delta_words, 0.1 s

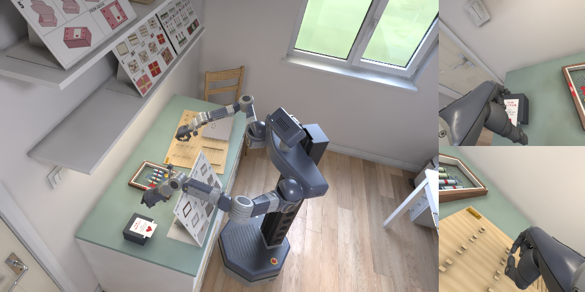R -118 1365 1390, -4 100 1, -100 -4 8, 1, tips 17 35 106, 19 56 108, 7 45 64, -10 42 58, -22 41 52. L -209 1221 811, -4 99 13, 98 2 18, 64, tips 15 7 125, 15 -101 125, 6 -44 74, -9 -40 66, -21 -40 60. Base. Camera 1422, 7 70 71, 100 -9 0

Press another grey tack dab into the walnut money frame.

R left 3 up 1 near 32 ccw 9 close 1t500503499i501496498m500500500r500500500l500500500 L right 0 close 1t501500500i500500500m500500500l500500500 B500500500
